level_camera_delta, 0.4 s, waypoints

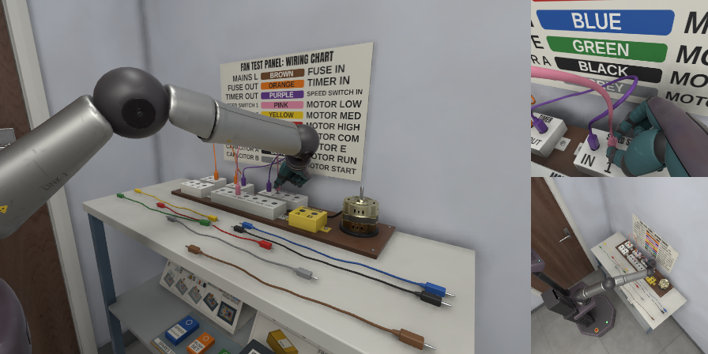R 43 226 779, -48 79 39, 61 -2 79, 1, tips 17 34 124, 18 56 125, 6 45 63, -10 43 56, -22 42 51. Base. Camera 302, 0 25 97, 100 0 0

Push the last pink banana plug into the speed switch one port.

R500506500499500500499t502530487i504471485m500499501r500500500l500499500 B500500500
